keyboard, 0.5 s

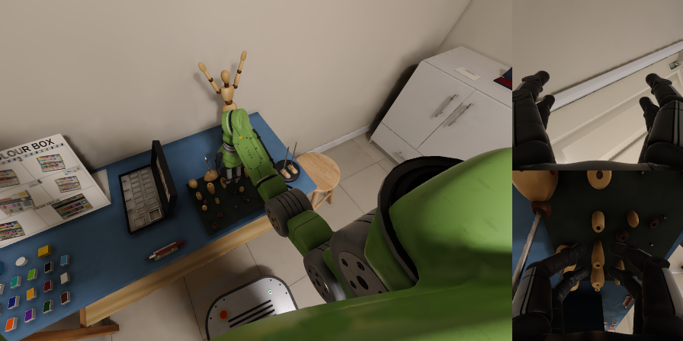R -115 683 439, -22 97 -13, 53 0 -85, 28, tips 18 -21 146, 18 22 146, -18 22 147, -18 -22 147. L -600 -165 7, -89 45 -7, 46 86 -22, 125, tips 18 70 147, 18 -70 146, -18 -70 147, -18 70 147. Base. Head -23 56. Camera 1505, 0 83 56, 100 0 0

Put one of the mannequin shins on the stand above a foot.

R> f19 s1 k1 e1 z3 thumb 0 -2 0 index 0 1 0 middle 0 2 0 ring 0 -1 0 L> x1
